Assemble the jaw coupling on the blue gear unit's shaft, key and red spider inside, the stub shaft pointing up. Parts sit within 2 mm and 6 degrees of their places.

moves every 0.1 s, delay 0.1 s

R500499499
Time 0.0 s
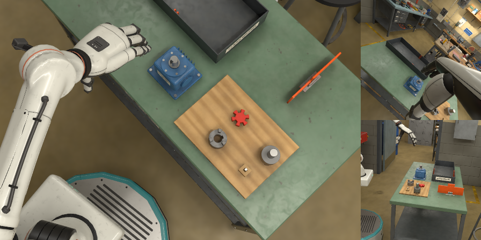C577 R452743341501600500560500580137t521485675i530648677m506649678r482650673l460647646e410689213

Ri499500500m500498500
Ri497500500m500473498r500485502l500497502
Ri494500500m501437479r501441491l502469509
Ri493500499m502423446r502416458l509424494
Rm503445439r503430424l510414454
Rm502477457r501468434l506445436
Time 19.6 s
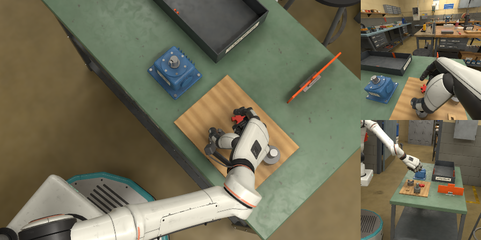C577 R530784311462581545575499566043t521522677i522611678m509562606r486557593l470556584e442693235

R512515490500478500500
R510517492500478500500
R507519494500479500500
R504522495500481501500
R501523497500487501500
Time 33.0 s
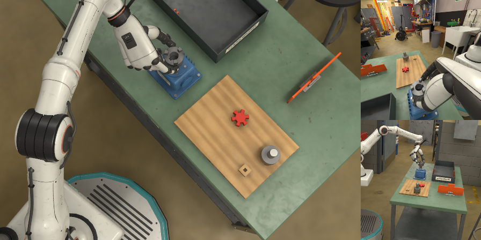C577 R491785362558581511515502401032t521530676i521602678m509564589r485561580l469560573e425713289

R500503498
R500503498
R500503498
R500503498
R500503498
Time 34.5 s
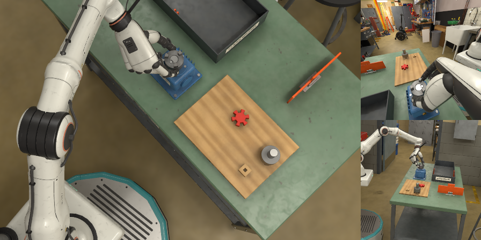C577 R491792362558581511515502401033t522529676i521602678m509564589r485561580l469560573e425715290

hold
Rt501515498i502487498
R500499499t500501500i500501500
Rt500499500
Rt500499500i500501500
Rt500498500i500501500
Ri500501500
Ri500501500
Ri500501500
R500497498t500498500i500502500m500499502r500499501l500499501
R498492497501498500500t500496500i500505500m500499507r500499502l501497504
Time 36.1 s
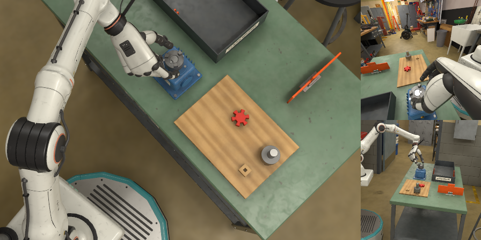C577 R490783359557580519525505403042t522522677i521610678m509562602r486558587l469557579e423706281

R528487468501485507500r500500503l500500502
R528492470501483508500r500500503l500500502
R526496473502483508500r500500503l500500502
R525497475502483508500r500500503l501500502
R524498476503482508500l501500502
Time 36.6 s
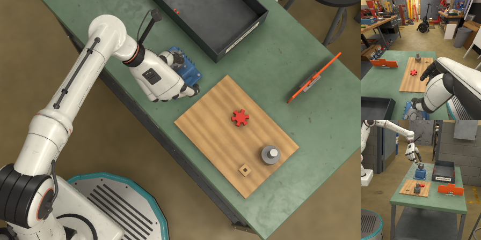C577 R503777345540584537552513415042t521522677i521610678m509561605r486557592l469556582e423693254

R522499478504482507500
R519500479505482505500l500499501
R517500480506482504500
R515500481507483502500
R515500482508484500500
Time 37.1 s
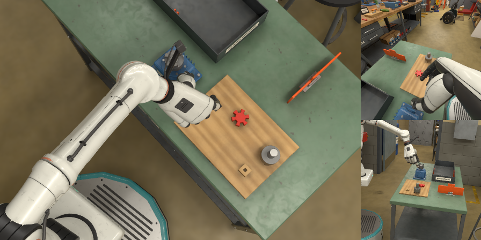C577 R512778334514584553575526439042t521522677i521610678m509561605r486557594l469555585e419689236

R513500484509486498500m500500501
R512500485509488497500
R511500486509491495500
R511501487509493494500
R511501489509495493500
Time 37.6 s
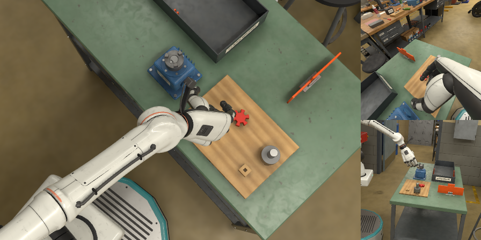C577 R518778327501574568589530465042t521522677i521610678m509561606r486557594l469555585e414688228

R511502490508497492500
R511503489507500492500
R511504489506502492500
R510506489504503493500
R510507489503504493500
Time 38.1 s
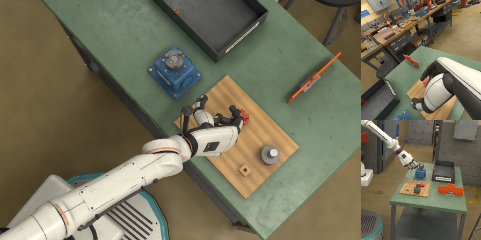C577 R524778323507563577594522473042t521522677i521610678m509561606r486557594l469555585e412688226

R509507490503504494500
R508506491502505495500
R508507491500506496500
R507509491499507495500
R506512492499508495500
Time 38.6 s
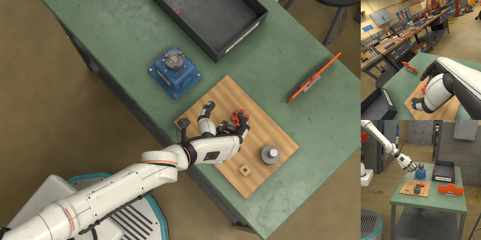C577 R529782319519558579594513468042t521522677i521610678m509561606r486557594l469555585e413688227

R506513493498509497500
R505513495497509498500
R503513497497509498500
R502514499496509498500
R502515500495510499500
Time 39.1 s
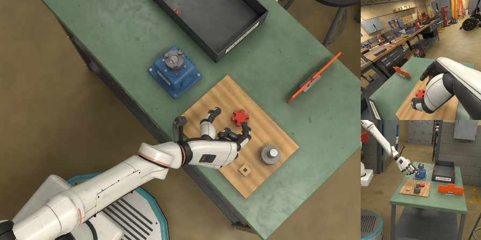C577 R533788315535560573588506453042t521522677i521610678m509561606r486557594l469555585e418688231

R502516501495511501500
R501517502495511502500
R501518504495511502500
R501518505495512502500
R501517505496512502500
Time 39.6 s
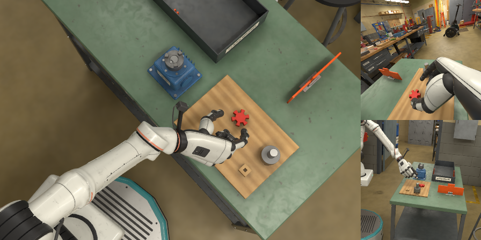C577 R535798315547566558577502436042t521522677i521610678m509561606r486557594l469555585e425690240

R501515504497510502500
R501512503497508502500
R500507502498505502500
R500504501499503501500
hold
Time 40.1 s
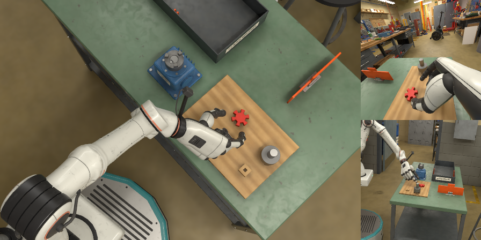C577 R535806316553572545564500423042t521522677i521610678m509561606r486557594l469555585e431693251

hold
hold
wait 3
R499499500
hold
hold
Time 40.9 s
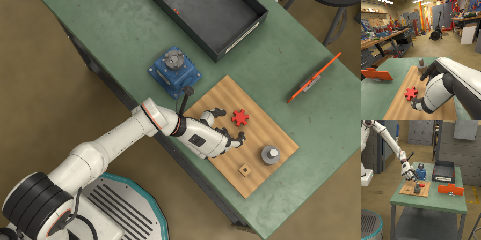C577 R535807316554572544564500423042t521522677i521610678m509561606r486557594l469555585e432693252

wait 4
R501502501
R503505503
R506508505
R508510507
R510514509
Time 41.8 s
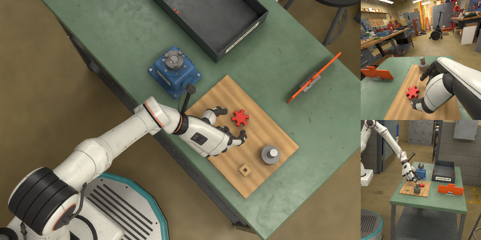C577 R537809318554572544564500423042t521522677i521610678m509561606r486557594l469555585e434694254

R511515510
R510513508
R508510506
R505507504
R502503502500499500500
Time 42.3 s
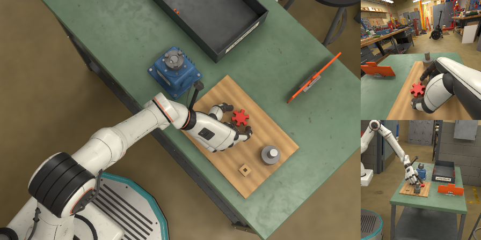C577 R543817323554572544563500423042t521522677i521610678m509561606r486557594l469555585e440699262

R501501500
hold
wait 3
Rt499506500i500495500
hold
hold
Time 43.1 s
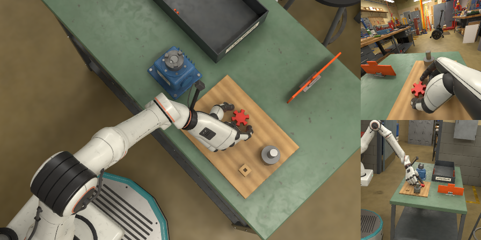C577 R543817323553572545564500423042t522523677i521609678m509561606r486557594l469555585e441700263

Rt499506500i500495500
hold
Rt499506499i500496500
Rt499504499
Rt500511498i501490498m500500496r500500497l501501497
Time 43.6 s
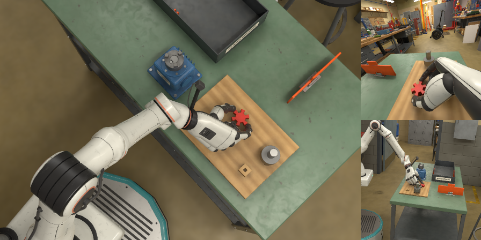C577 R543817324553572545564500423033t522529677i521604678m509561606r486557594l469555585e441700263

Rt501518496i502482496m500499495r500500496l501501496
Rt501520496i502480496r500500496
Rt500520496m500500495r500500496l501501496
Rm500500495r500500496
Rr499500496l501501497
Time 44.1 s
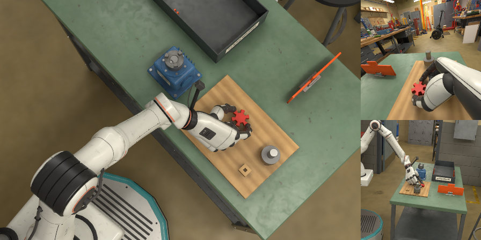C577 R543817323553572544564500423029t522531676i522602678m509561600r486557589l470556580e441700263

Rm500500496r499501496l500501497
Rm500500496r500501496l500501497
R499497500
R499492500m500501496r500501496l500501497
R500482499
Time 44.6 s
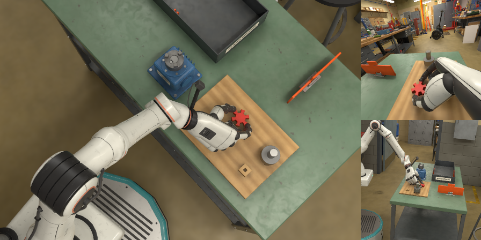C577 R543817324553572544564500423030t522531676i521602678m509561593r486558583l470558575e441700263

R500473499
R498463500501500499500t502520496m500502498r499502499l500501499
R494454502501500497500
R486449505501500497500
R476449509500500498500
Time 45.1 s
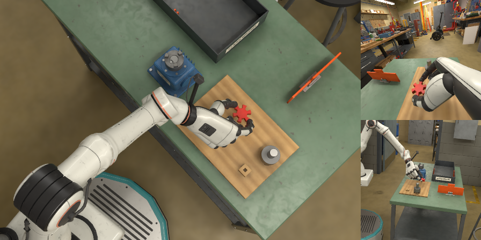C577 R542801324555570545564499423031t521531676i521602678m509563589r486560580l469560572e434695255

R464456515
R453466520
R446479523
R444488524500499501500
R444494524499498501500
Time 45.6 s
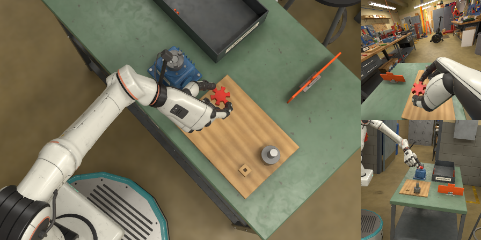C577 R521780332556569545564498423031t522531676i521603678m509564589r486560580l469560572e422690246

R443496524499498502500
R445498524500497502500
R449499523500497502500
R458501520499497501500
R466503519
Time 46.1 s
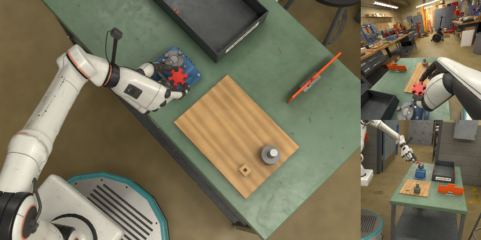C577 R491778345554571546566499425031t522531676i521602678m509564589r486560580l469560572e417690247

R477505514
R489506510
R497504505
R500502502
R500500500
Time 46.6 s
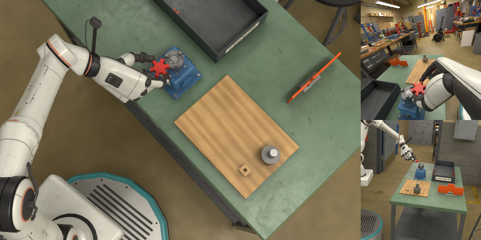C577 R480780352553571546567498426031t522531676i521602678m509564589r486560580l469560572e415692253

hold
hold
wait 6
R504499502
R509500507501500501500
R513501511
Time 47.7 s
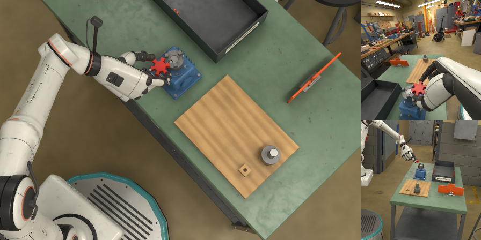C577 R481780354552571547568499426031t522531676i521602678m509564589r486560580l469560572e415692254

R516501514t503519496r500501499
R517500514
R516501514501501500500
R511502509
R507503505
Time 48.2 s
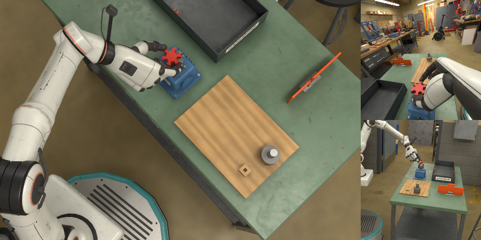C577 R489782361552572546567500425031t523531676i521602678m509564589r486561579l469560572e418695261

R503502501
hold
hold
hold
hold
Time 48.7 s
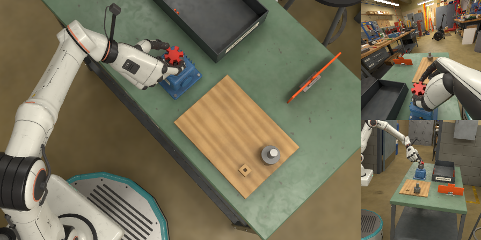C577 R491783363552571547567500426031t523531676i521602678m509564589r486561579l469560572e419696263

hold
R501502499
R501504499
R500505498
R500504498
R500505499t500519496i502480496
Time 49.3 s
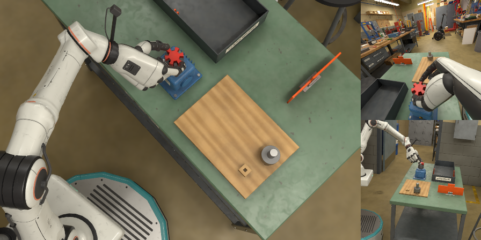C577 R491785362552571547567500426031t523531676i521603678m509564589r486561579l469560572e419696264

R500505499
R500505499
R500504499
R500502498
R500502498500500501500
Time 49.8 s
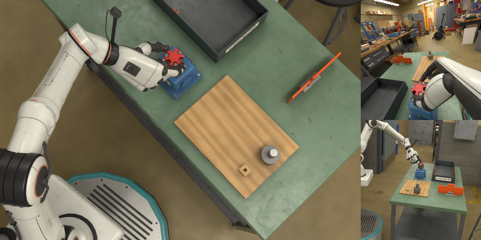C577 R491787363552571547567500426031t522531676i521602678m509564589r486561579l469560572e419696265

hold
hold
R500500499t500510498i501490498
R500499499t500501500i500499500
Rt500499500i500501500
Rt500498500i500501500
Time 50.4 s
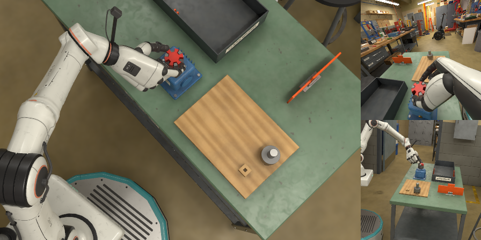C577 R491787363552572547567500426033t522530677i521604678m509564589r486561579l469560572e419696265

Rt500498500i500502500
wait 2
Rt500499500m500499504r500499502l500499502
R500498498t499497500i500502500m500498509r501495505l501497507
R499494496t499495500i500504500m500497511r500497508l500498505
R498488493m500499510r500499505l501498507
R499480486m500500507r500500503l500500504
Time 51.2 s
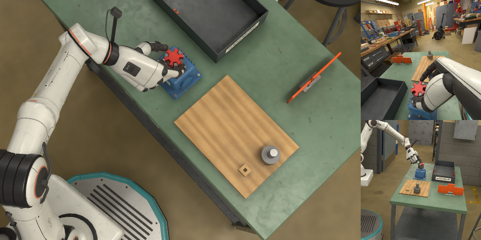C577 R490786362552572547567501426038t522525677i521608678m509561597r486557585l469557578e419696264

R503476478500499500500m500501505r500500503l501500502
R513478466500497500500l501500502
R523484459501495500500t500499500i501502500r500500503
R529490456501492500500r500500503l500500502
R531496458500490500500r500500503l500499502
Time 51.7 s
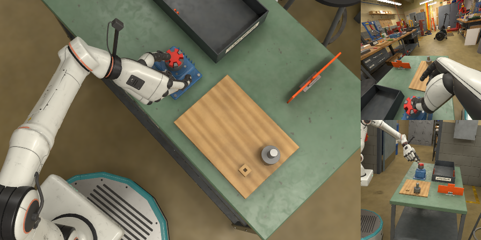C577 R495776349549571550570501429042t521523677i521610678m509562605r486557590l470557582e418690247

R533500459500491501500r500500503
R532502462500492501500
R531502463500492500500
R529502464500492500500
R528502466500493500500
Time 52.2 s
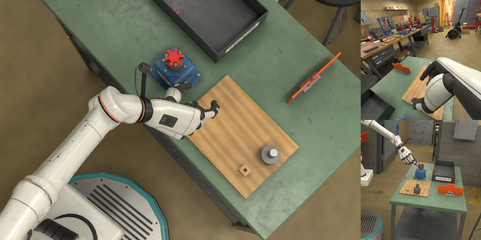C577 R512776328538571559582502443043t521522677i522611678m509562605r486557594l469556584e413688226

R529502467500493500500
R528502468500494499500
R528502468500495499500
R528503468500494499500
R527502468501494499500
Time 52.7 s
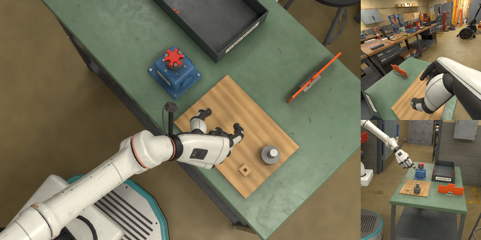C577 R527778311529571564590502456043t521522677i522611678m509562605r486557594l469556584e407688222

R528502467501495499500
R529502467501495498500
R529502467501494498500
R530501466501494497500
R531501466501493497500
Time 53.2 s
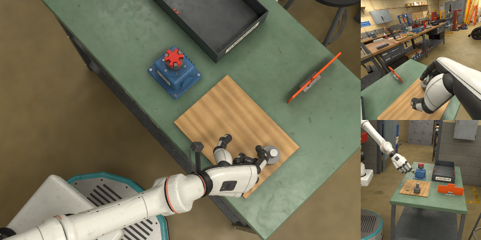C577 R542780294522570568595501469043t521522677i522611678m509562605r486557594l469556584e411688227

R533505465501493497500
R534513465501492498500
R533521468501490499500
R528530477501490501500
R522537486500491502500
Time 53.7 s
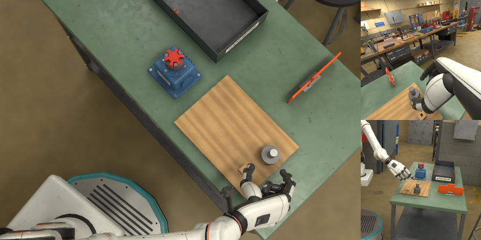C577 R559786276512568572599498486043t521522677i522611678m509562605r486557594l469556584e432690228

R513535496500494502500
R506529501
R501520503
R499512503500501499500
R499505502
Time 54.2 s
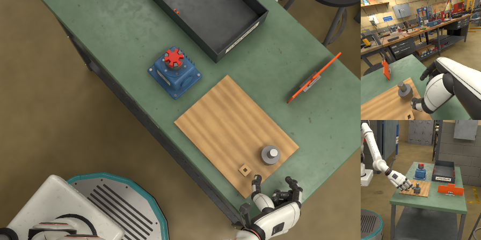C577 R565803273502568573600501496043t521522677i522611678m509562605r486557594l469556584e452696226

hold
hold
hold
hold
R499499501
hold
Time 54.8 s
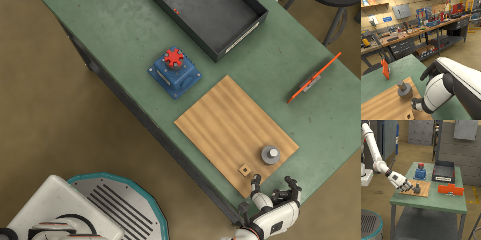C577 R565804273503568573600500496043t521522677i522611678m509562605r486557594l469556584e452697227

R499499501
hold
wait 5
R499501504
R499503508
R499506514
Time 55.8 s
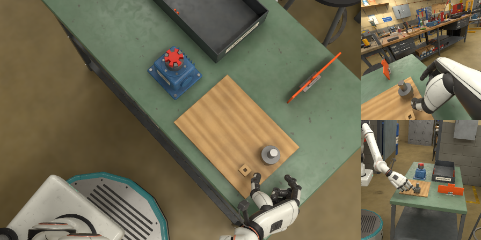C577 R565804275503568573600500496043t521522677i522611678m509562605r486557594l469556584e452697227

R500507519
R500509524
R500510525
R500509523
R500506518
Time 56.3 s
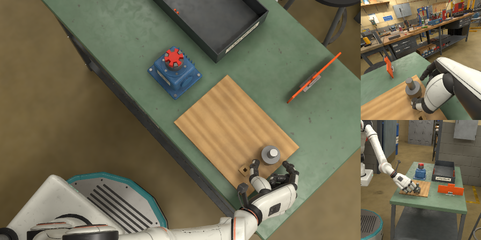C577 R566809286503568573600500496043t521522677i522611678m509562605r486557594l469556584e456699231

R499505512
R499503508
hold
R500499501
hold
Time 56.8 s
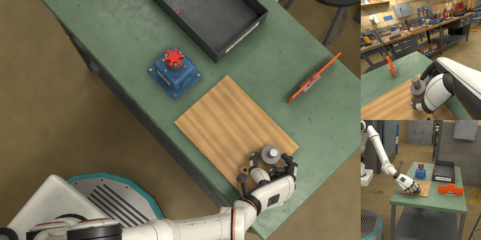C577 R566812291503568573600500496043t521522677i522611678m509562605r486557594l469556584e458700233

R499499500
Rt500504500i500498500
Rt500506500i500495500
hold
Rt500505500i500495500
Rt500504500i500496500
Rt500499500i500496500
Rt500501500i499500500
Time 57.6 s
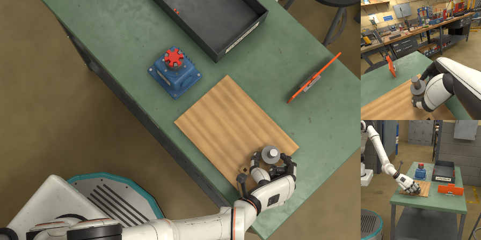C577 R566812291503568573600500496034t521528677i522605678m509562605r486557594l469556584e458700233

Rt501511498i501491498m500500498r500500498l501500499
Rt501522496i502481496m500499495r500500496l501501496
Rt502528494i503473494r500500496
Rt502527494m500500495r500500496l501501496
Rt502528494i503473494m500500495r500500496l501501497
Ri503474494r500500496l501501497
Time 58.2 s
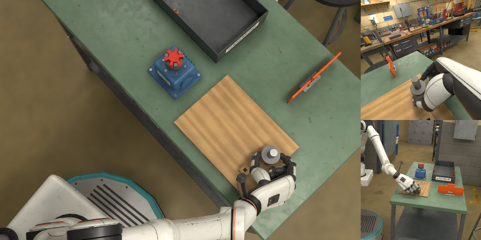C577 R566812291503568573600500496031t521530677i521603678m509561599r486557588l470557580e458700233

Rm500500496r499501496l500501497
Rt502528493m500500496r499501496l500500497
Rm500500496r499501496l500501497
R499495500m500501496r500501496l500501497
R499490500
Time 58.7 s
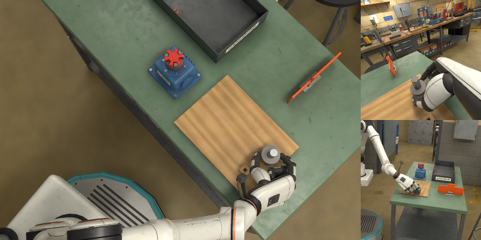C577 R566812291503568573600500496030t521531677i521603678m509561592r486558582l469559575e458700233

R500481500m500502498r500502498l500501498
R500471500
R497460499500502499500
R494452501501505497500t506527493m500501499r499502499
R487448506501509497500
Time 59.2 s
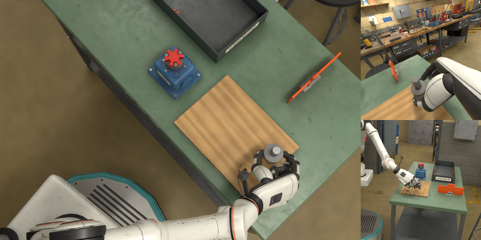C577 R565798292506568573600499493031t519531676i521603678m509563590r486560580l469560572e450696233

R478451512501511498500
R469456520500511499500
R462465524500510501500
R458476527500508502500
R457486528499506503500
